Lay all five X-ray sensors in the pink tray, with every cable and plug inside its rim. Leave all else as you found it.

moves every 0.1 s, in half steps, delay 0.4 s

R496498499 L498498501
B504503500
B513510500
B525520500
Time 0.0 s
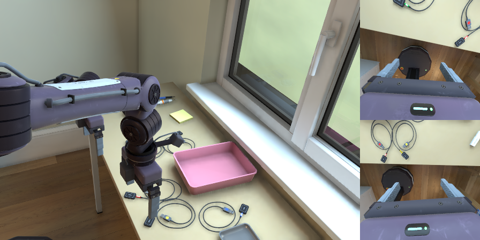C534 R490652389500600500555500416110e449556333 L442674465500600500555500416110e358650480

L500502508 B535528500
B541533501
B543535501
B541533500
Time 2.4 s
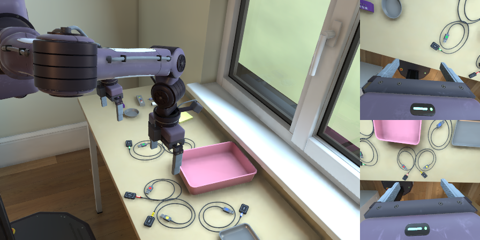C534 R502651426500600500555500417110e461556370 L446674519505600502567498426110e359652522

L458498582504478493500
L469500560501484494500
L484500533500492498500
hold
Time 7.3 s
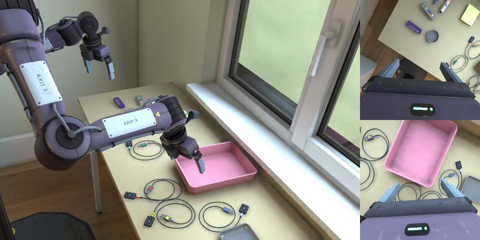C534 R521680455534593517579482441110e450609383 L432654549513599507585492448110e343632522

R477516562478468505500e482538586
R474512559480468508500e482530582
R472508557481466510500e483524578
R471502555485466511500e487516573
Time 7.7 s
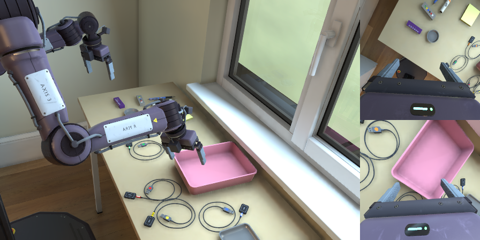C534 R521686469533594510589473463110e445622401 L432653549514599507585492448110e343632523

R469500552487468513500e488510567
R466498547489468514500e489506563
R465496545490468514500e490504557
R465494543493470513500e491502553
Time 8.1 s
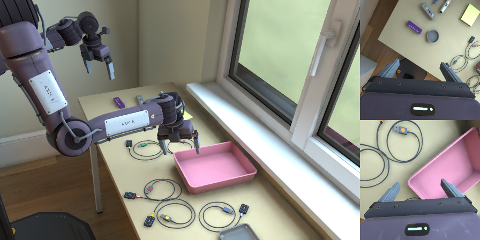C534 R514689483522597504597478493110e441627418 L432653549514599507585492448110e343632523

R466494539495474513500e493498548
R469492534497476514500e494496542
R470494530497478512500e494496535
R473494526498482510500
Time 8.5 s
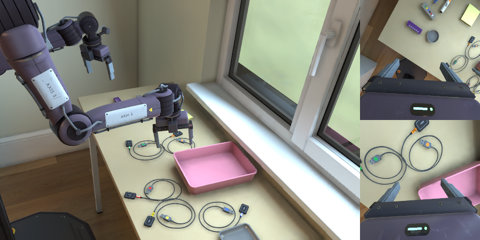C534 R507688493511599501598489517110e438628431 L432654549514599507585492448110e343632523

R479494520498486508500
R485496511499490504500
R490498506501494502500
hold
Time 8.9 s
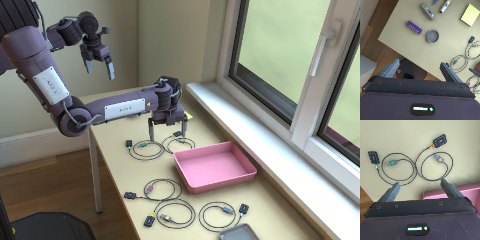C534 R501687499502600500595498532110e436628439 L432654549514599507585492448110e343632522

R498498500
hold
hold
hold
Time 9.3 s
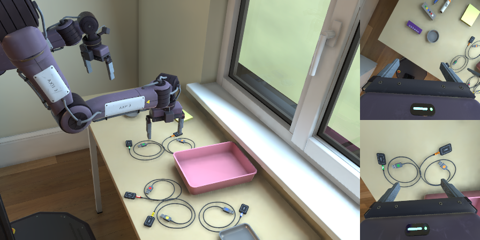C534 R500687501500600500593500536110e435627441 L432654549514599507585492448110e343632522

hold
R497496497
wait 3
R498498500500500500460
R498498500500500500460
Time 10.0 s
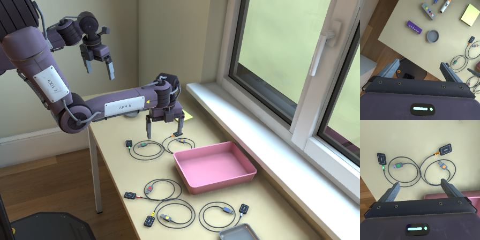C534 R500687501500600500593500536110e435628441 L432654549514599507585492448110e343632522

R498498500500500500460
R498500500500500500460
R498498500500500500460
R499498498500500500473
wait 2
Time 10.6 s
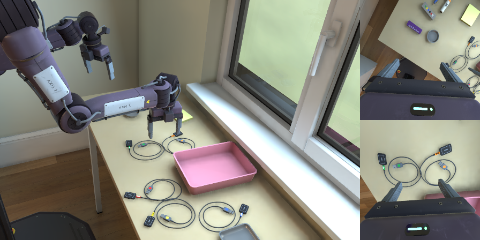C534 R500687501500600500593500536076e435627441 L432654549514599507585492448110e343632522

hold
hold
R500508498500504500500
R500528498500510500500
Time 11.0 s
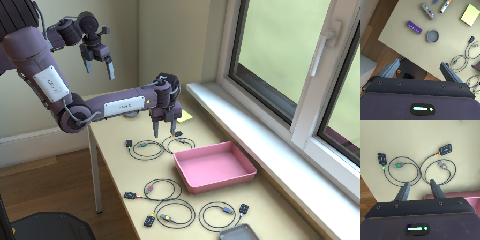C534 R500687501500600500593500536049e435627441 L432654549514599507585492448110e343632522

R501546496500514500500
R501558496500518500500
R500556498500518500500
R500542498500510498500
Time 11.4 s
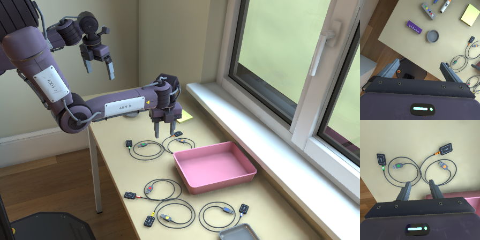C534 R500691501500600500595500531049e436627440 L432654549514599507585492448110e343632522

R499524498500504498500
R499510498
hold
R498498500500500500500
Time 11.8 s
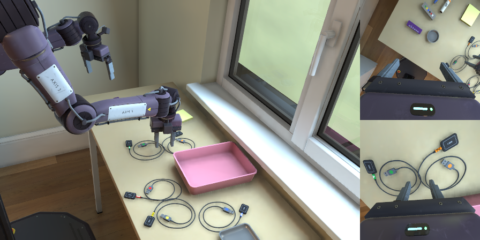C534 R500702500500600500598500522049e439627439 L432654549514599507585492448110e343632522

hold
R498500500
R499504498
R499506498
R498506500
R498508500
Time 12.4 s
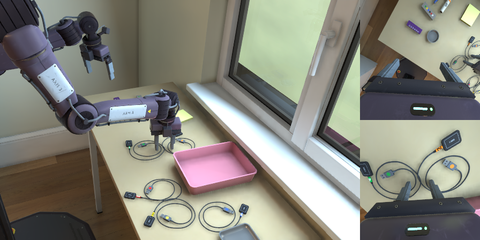C534 R500703500500600500598500521049e440626438 L432654549514599507585492448110e343632522

R498508500
R498498500
hold
hold
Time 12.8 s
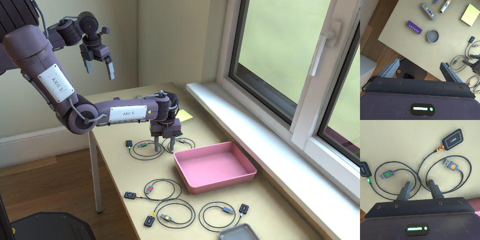C534 R500704500500600500598500521048e440626438 L432653549514599507585492448110e343631522

hold
hold
hold
R499498498500500500460
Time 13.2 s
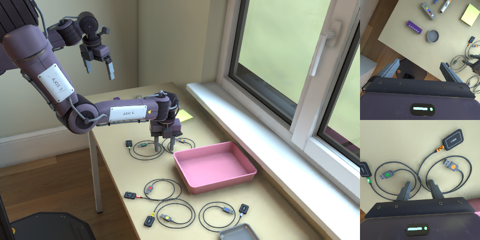C534 R500704500500600500598500521049e440626439 L432654549513599507585492448110e343632522

R499498498500500500460
R498498500500500500460
hold
hold
hold
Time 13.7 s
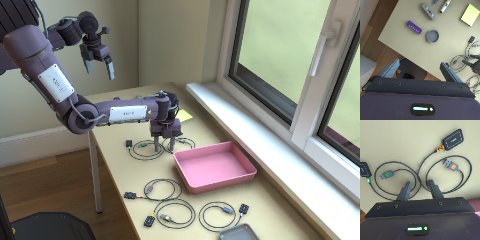C534 R500704500500600500598500521049e440626438 L432654549514599507585492448110e343632522

hold
R499498498500500500463
hold
hold
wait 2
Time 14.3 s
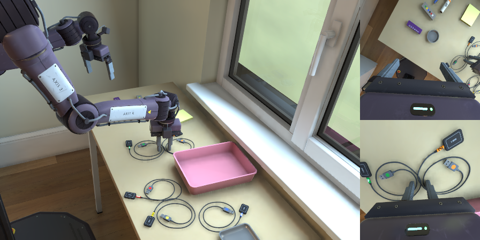C534 R500704500500600500598500521016e440626439 L432654549514599507585492448110e343632522

hold
hold
R496472501
R493442503
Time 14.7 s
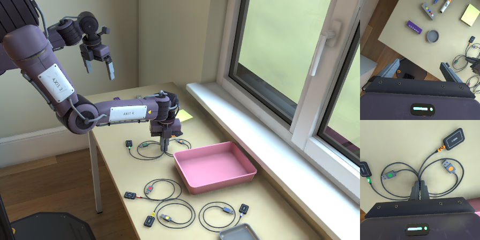C534 R500704500500600500598500521003e440626438 L432654549514599507585492448110e343632522

R482420508
R468412513500500498500
R457412518504500491500
R449416523510500484500
R445418524515500479500
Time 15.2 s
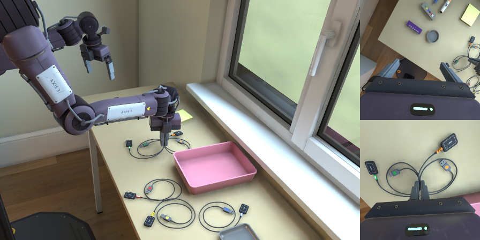C534 R499693501500600500598500521003e436628439 L432654549514599507585492448110e343632522

R445418524519500480500
R445418524519500482500
R447422524518500484500
R454434522517500490500
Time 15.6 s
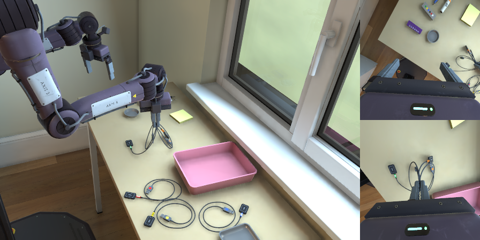C534 R488675506511599507597487521003e425631435 L432654549514599507585492448110e343632522

R463448516514500493500
R472458514512498495500
R477464511509498496500
R477466509509500498500
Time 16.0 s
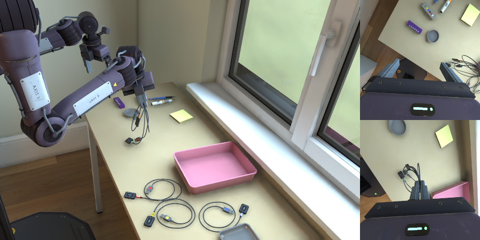C534 R477657511523595522595473517003e419632429 L432654549514599507585492448110e343632522

R478468507509500498500
R485480505
hold
hold
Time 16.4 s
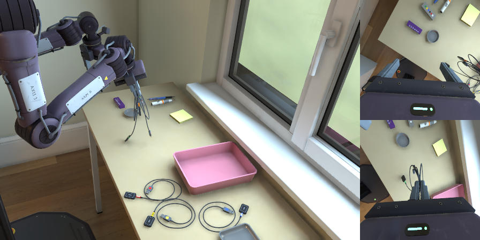C534 R472649514526592528594469516003e416632428 L432654549514599507585492448110e343632522

hold
hold
hold
R499498496
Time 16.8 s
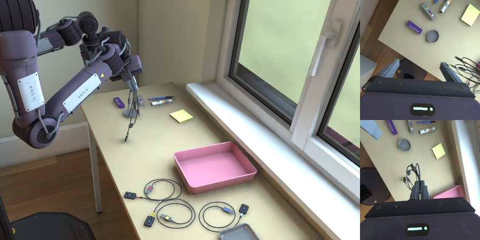C534 R470648514526592529594469516003e416632428 L432654549514599507585492448110e343632522

hold
R499500498
hold
hold
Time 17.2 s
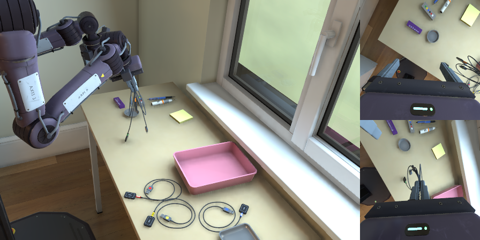C534 R470648514526592529594469516003e415632428 L432654549514599507585492448110e343632522

hold
hold
R500468498511508498500
R500438498521518497500
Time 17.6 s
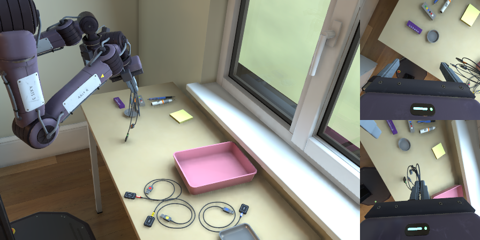C534 R470648514526592529594469516003e415632428 L432654549514599507585492448110e343632522

R503420497526524496500
R508416494526524496500
R514432491523526499500
R519458490518526504500
